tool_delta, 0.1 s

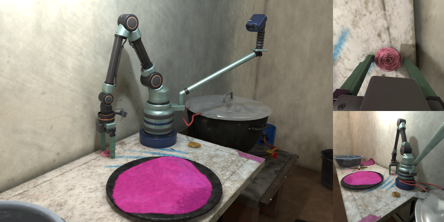R -232 545 1105, 0 100 0, -61 0 79, 73. Camera 558, 1 31 95, 100 -2 0

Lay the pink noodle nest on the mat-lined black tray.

R500500500500499500497
